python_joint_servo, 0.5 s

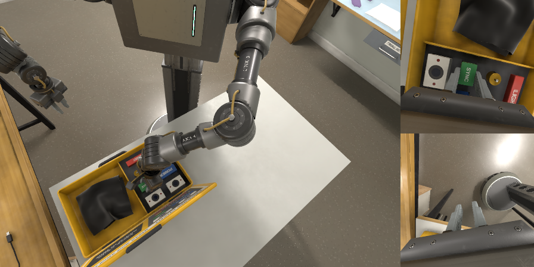R joints 96 71 -124 132 -66 -17 71, 319 -421 149, 0 0 -100, -97 25 0, 24. L joints 76 2 -112 75 -50 -16 -64, 548 -22 56, 21 -21 -96, -71 -71 0, 33. Torso joints 846. Camera 720 153 875, -48 0 -88, -15 98 9
right.servo_j([1.668, 1.244, -2.162, 2.299, -1.160, -0.300, 1.239])
right.gripper.move(0.024)
left.servo_j([1.332, 0.028, -1.952, 1.313, -0.868, -0.275, -1.108])
left.gripper.move(0.033)
torso.move(0.846)

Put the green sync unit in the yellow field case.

left.servo_j([1.324, 0.026, -1.956, 1.301, -0.860, -0.275, -1.117])
left.gripper.move(0.000)
